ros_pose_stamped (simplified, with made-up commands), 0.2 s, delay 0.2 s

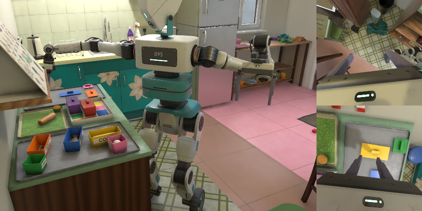R 179 -822 98, 16 -14 -98, -69 -72 -1, 56. L 225 499 221, 26 0 -97, 0 -100 0, 128. Base. Camera 1418 600 675, -83 -40 -39, -42 91 -2
right_pose: {position: {x: 0.1789, y: -0.8223, z: 0.0980}, orientation: {x: 0.923, y: -0.369, z: 0.098, w: 0.036}}
right_gripper: {position: 0.0557}
left_pose: {position: {x: 0.2255, y: 0.4993, z: 0.2205}, orientation: {x: 0.991, y: 0.000, z: 0.131, w: 0.000}}
left_gripper: {position: 0.1280}
base: {forward: 0.0000, left: 0.0000, turn_left: 0.000}

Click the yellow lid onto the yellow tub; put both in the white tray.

right_pose: {position: {x: 0.1725, y: -0.8568, z: 0.0963}, orientation: {x: 0.920, y: -0.370, z: 0.123, w: 0.048}}
left_pose: {position: {x: 0.2254, y: 0.4993, z: 0.2204}, orientation: {x: 0.991, y: 0.001, z: 0.131, w: 0.000}}
